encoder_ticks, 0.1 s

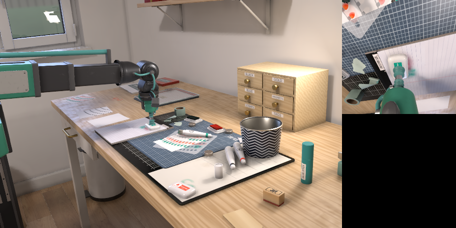R joints -88 85 77 127 0 -84 88, 77 681 21, 0 0 -100, 0 -100 0, 0. Torso joints 539. Camera 1117 198 415, -84 45 -30, 50 87 -8
1050,3010,77,127,2048,1087,3046,0,539

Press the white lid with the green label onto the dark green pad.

1050,3009,78,127,2048,1087,3046,0,539
